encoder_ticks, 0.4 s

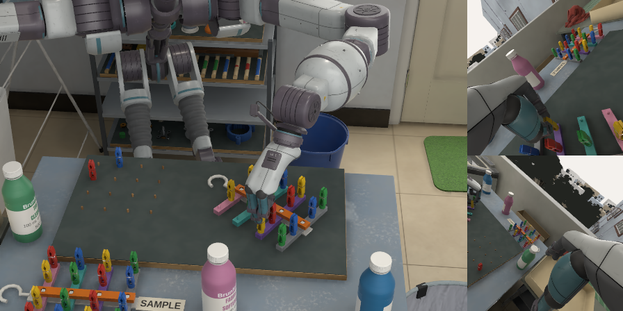R joints 156 81 -69 111 -86 103 -151, 550 -479 363, 0 0 -100, 100 0 0, 119, tips 21 -14 152, 30 130 154, 6 130 155. L joints 136 35 -92 82 92 -56 7, 910 68 89, 2 -1 -100, -75 66 -3, 0, tips 22 -44 153, 26 -70 155, 9 -56 78. Torso joints 276. Camera 2087 -288 1240, -76 19 -63, 25 97 -1
3822,2975,1265,3307,1067,3223,335,119,21,-14,152,30,130,154,6,130,155,3593,2451,999,2983,3100,1409,2129,0,22,-44,153,26,-70,155,9,-56,78,276

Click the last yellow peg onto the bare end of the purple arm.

3821,2975,1265,3306,1067,3223,335,119,21,-14,152,30,130,154,6,130,155,3591,2451,999,2983,3098,1410,2129,1,27,-70,143,30,-43,144,9,-55,79,276
